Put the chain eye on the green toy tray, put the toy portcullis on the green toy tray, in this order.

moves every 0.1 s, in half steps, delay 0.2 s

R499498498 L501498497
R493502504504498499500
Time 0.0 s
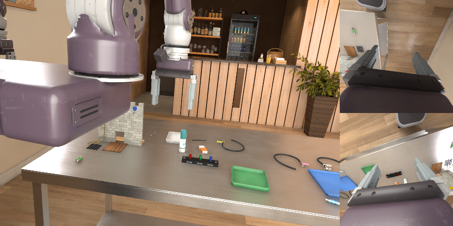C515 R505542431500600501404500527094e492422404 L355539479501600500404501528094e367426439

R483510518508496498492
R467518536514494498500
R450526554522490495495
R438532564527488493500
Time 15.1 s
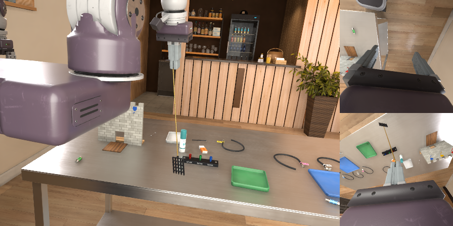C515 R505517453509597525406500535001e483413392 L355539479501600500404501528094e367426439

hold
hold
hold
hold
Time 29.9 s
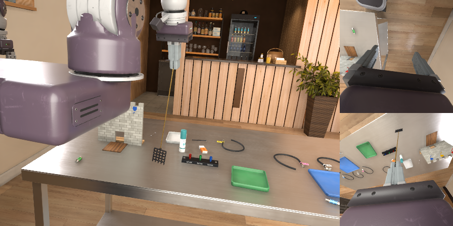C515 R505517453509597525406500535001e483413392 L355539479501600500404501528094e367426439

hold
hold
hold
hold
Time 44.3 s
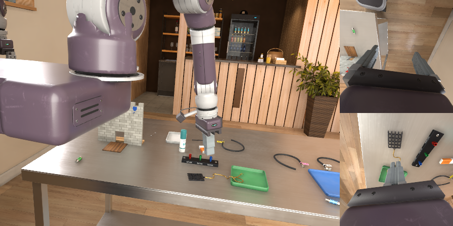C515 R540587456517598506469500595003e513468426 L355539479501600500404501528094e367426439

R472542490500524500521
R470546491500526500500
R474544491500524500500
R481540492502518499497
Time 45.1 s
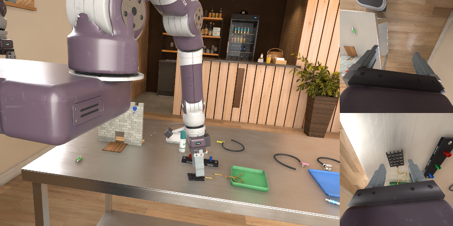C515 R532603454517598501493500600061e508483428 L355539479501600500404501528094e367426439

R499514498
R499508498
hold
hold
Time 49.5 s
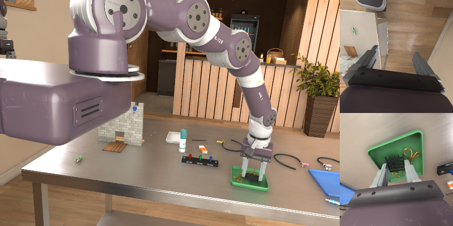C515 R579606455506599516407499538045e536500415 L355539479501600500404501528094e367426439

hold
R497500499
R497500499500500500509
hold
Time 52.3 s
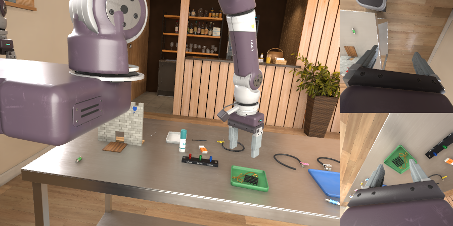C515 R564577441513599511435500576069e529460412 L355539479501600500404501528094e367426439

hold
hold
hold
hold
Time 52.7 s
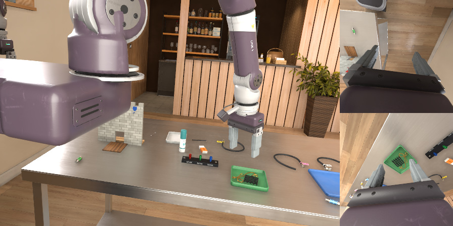C515 R564577441513599511435500576069e529460412 L355539479501600500404501528094e367426439

done
